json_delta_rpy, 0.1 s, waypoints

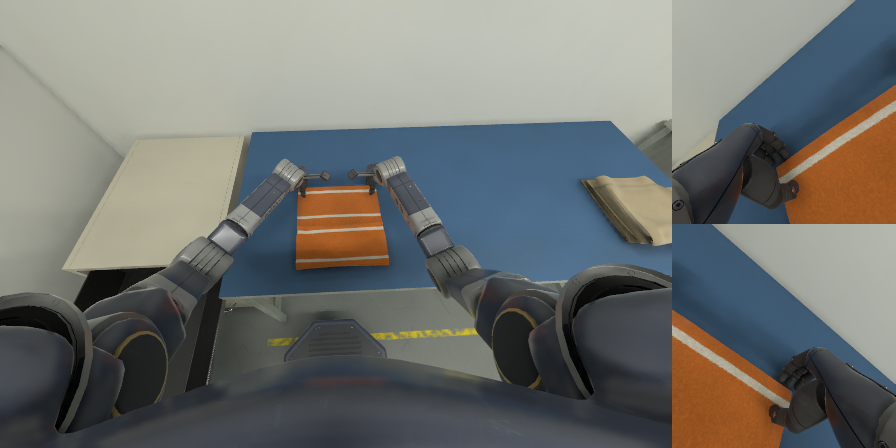R 639 -161 228, 0 0 -100, 100 -1 0, 34, tips 15 22 124, 21 71 125, 4 71 125, -12 72 122, -27 74 109. L 639 90 228, 0 0 -100, -100 1 0, 34, tips 15 -22 124, 21 -71 125, 4 -72 125, -12 -72 122, -28 -74 110. Base. Head -3 60. Camera 98 -3 905, 49 -3 -87, -5 -100 0

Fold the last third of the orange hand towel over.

{"right": {"position": {"x": -0.4, "y": -0.1, "z": -4.3}, "rotation": {"roll": 0.0, "pitch": -0.5, "yaw": -0.1}, "grip": 0.31, "thumb": {"thumb_x": 0.9, "thumb_y": 6.3, "thumb_z": -1.0}, "index": {"index_x": 0.0, "index_y": -3.0, "index_z": -0.5}, "middle": {"middle_x": 0.0, "middle_y": -2.0, "middle_z": -0.5}, "ring": {"ring_x": 0.0, "ring_y": -6.0, "ring_z": 0.0}, "little": {"little_x": 0.0, "little_y": -6.0, "little_z": 0.0}}, "left": {"position": {"x": 0.3, "y": 0.2, "z": -2.6}, "rotation": {"roll": 0.1, "pitch": 0.1, "yaw": 0.0}, "grip": 0.31, "thumb": {"thumb_x": 0.5, "thumb_y": -5.7, "thumb_z": -1.0}, "index": {"index_x": 0.0, "index_y": 2.5, "index_z": -0.5}, "middle": {"middle_x": 0.0, "middle_y": 2.0, "middle_z": -0.5}, "ring": {"ring_x": 0.0, "ring_y": 6.0, "ring_z": 0.0}, "little": {"little_x": 0.0, "little_y": 6.0, "little_z": 0.0}}, "base": {"forward": 0.1, "left": 0.4, "turn_left": 0.0}, "head": {"pan": -0.3, "tilt": 0.0}}
